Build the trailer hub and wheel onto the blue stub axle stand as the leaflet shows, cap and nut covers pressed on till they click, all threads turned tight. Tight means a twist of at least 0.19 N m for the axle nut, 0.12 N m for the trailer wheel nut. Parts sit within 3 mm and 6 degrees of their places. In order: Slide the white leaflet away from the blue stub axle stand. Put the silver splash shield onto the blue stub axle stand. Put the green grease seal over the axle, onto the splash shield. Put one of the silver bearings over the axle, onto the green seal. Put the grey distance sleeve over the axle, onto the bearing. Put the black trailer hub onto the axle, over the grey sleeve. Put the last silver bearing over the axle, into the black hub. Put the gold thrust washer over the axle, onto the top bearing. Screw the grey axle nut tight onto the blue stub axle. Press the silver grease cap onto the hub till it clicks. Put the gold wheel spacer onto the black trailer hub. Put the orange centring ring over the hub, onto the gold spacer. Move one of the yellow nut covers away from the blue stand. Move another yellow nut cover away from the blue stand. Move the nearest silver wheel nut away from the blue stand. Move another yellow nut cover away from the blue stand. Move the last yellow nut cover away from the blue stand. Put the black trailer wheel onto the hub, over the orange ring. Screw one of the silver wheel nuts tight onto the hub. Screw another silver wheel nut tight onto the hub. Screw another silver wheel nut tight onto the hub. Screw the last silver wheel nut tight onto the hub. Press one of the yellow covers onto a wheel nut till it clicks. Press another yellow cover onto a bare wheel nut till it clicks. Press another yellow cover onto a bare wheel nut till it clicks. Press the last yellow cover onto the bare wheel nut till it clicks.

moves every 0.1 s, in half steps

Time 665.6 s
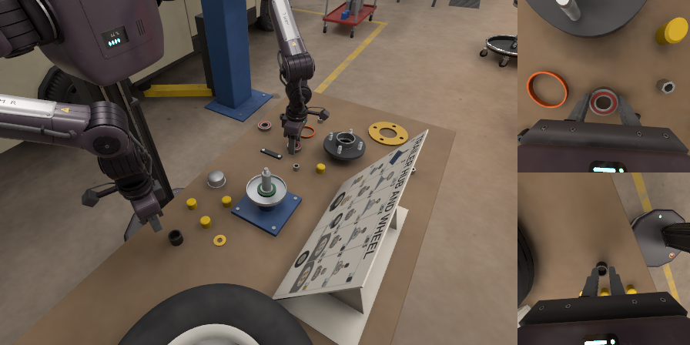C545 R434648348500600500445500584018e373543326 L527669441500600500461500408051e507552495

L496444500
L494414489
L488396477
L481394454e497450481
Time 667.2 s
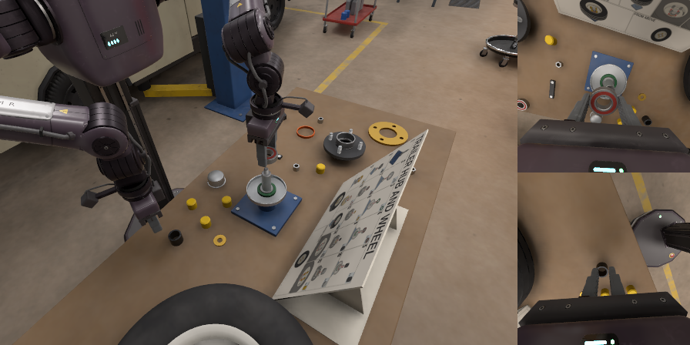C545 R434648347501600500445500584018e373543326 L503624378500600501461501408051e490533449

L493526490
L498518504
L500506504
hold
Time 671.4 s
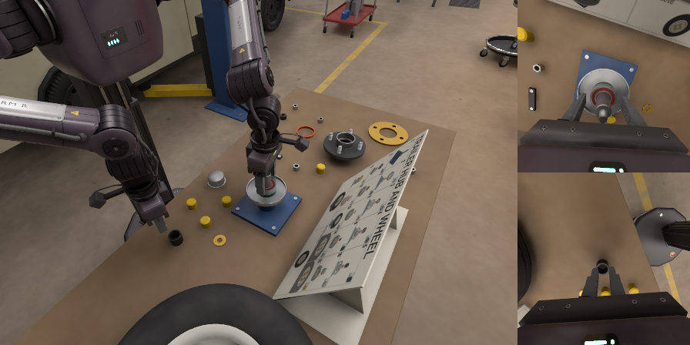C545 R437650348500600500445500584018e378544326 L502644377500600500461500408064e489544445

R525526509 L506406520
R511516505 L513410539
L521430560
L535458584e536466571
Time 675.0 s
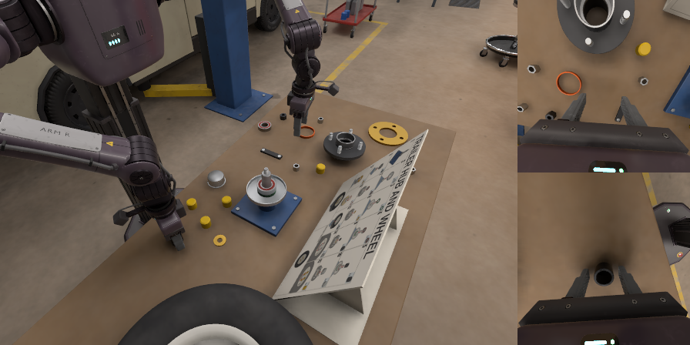C545 R442667350500600500445500584053e386553327 L531648440500600500461500408064e507541500

R497498501500500500468
hold
R499498502
hold
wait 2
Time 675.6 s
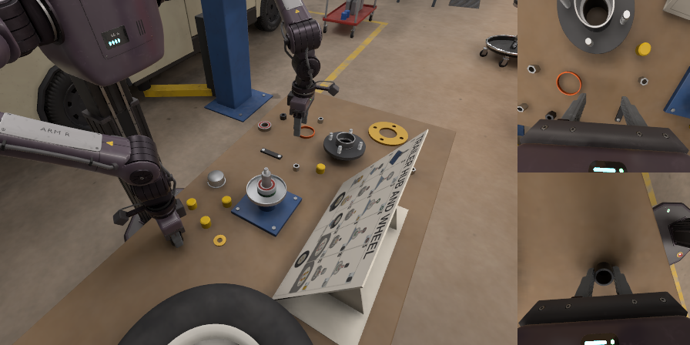C545 R442667350500600500445500584033e386552327 L531648440500600500461500408064e507541500

hold
hold
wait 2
R497474501
R499446502
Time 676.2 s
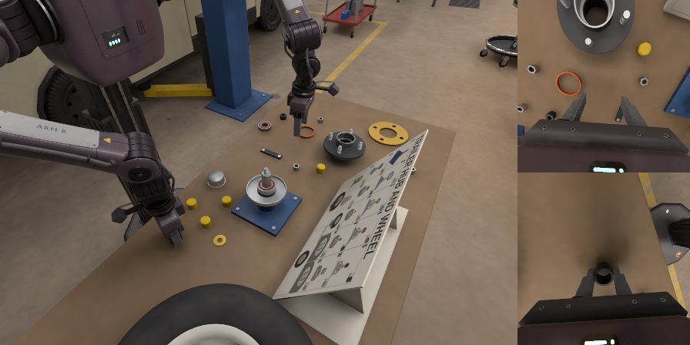C545 R442663350501600500445500584032e385552327 L531648440500600500461500408064e507541500

R511416505
R521398512
R539396520
R558406528
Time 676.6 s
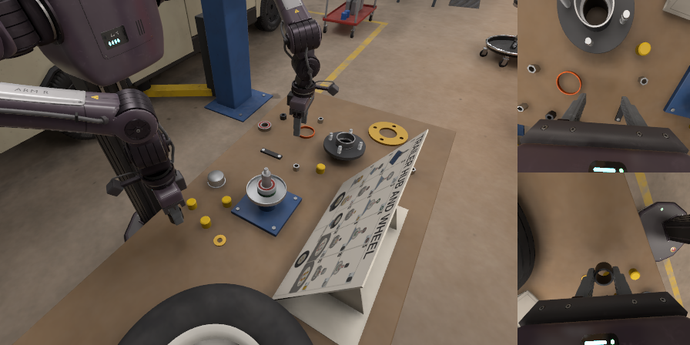C545 R448642353501600500445500584032e384544327 L531648440500600500461500408064e507541500

R576418536
R585428540e588454533
R590438543e591450541
R595448543e592460550
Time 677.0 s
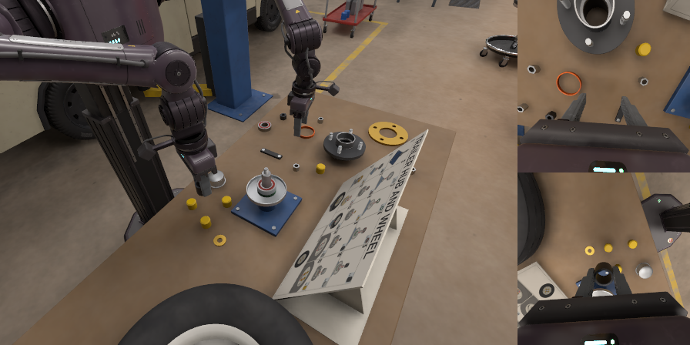C545 R467628361500600500445500584032e400534333 L531648440500600500461500408064e507541500

R598458546e592466559
R598466546e593470571
R600474545
R598484544
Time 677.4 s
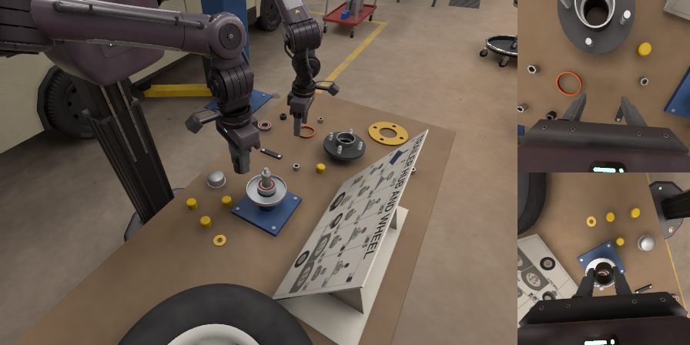C545 R490621371500600500445499584032e420528347 L531648440500600500461500408064e507541500

R583498540
R561508530
R533520515
R510528502
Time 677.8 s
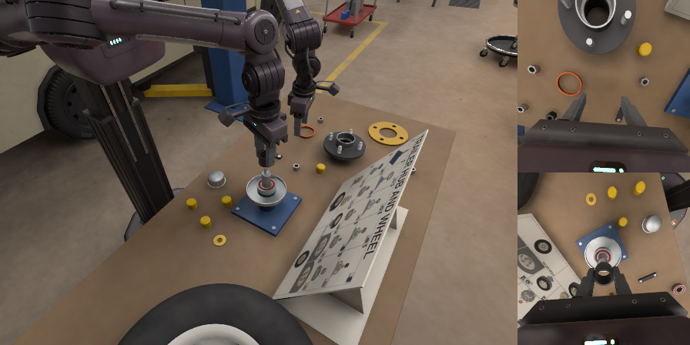C545 R502624377500600500445500584032e432532359 L531648440500600500461500408064e507541500

R496520498
hold
R496498500
hold
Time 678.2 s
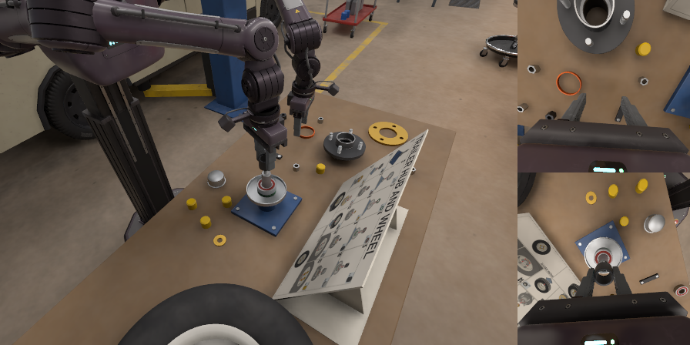C545 R502626377500600500445500584032e432534359 L531648440500600500461500408064e507541500

R497500501
R498506499
R496514498
R496520498
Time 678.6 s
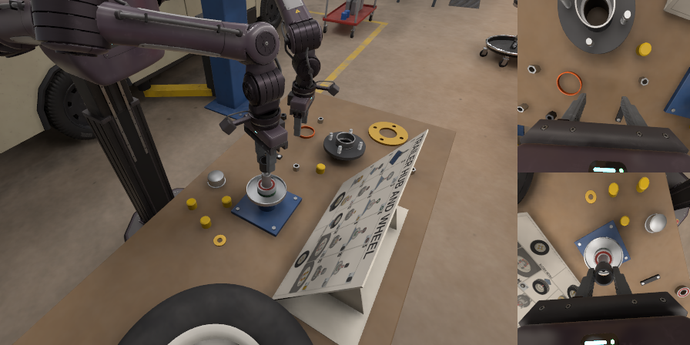C545 R502629377500600500445500584032e432535360 L531648440500600500461500408064e507541500

R498524499
R497522501
R496520500
R496524498
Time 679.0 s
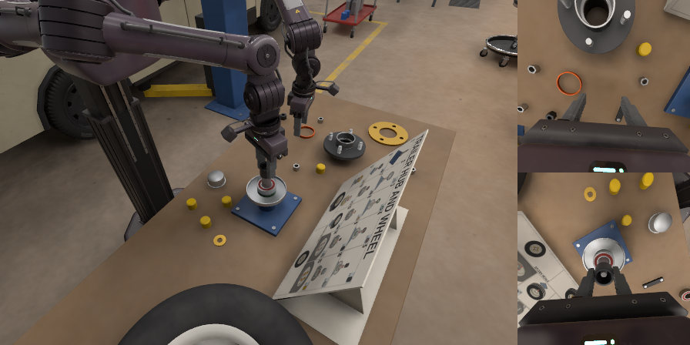C545 R502634377500600500445500584032e433538360 L531648440500600500461500408064e507541500

R496534500
R496538500
R496534498
R496522500e509512515
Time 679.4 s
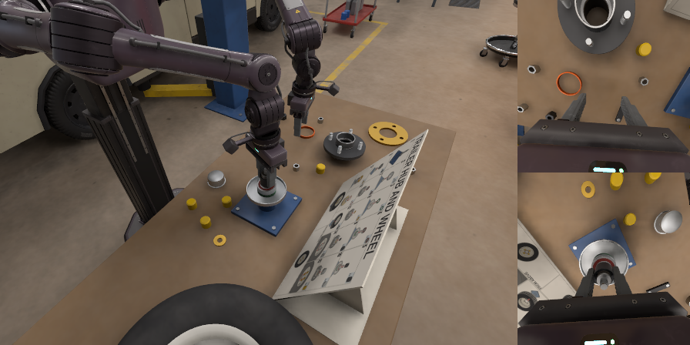C545 R502642377500600500445500584032e434543361 L531648440500600500461500408064e507541500

R496510500
hold
hold
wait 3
R498500499500500500514
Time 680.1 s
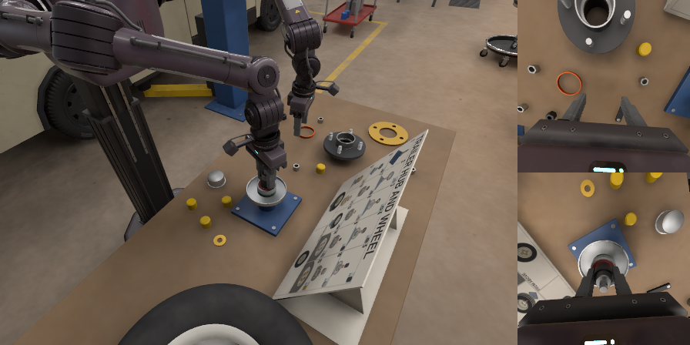C545 R502643377500600500445500584032e434543361 L531648440500600500461500408064e507541500

hold
R496500500
hold
hold
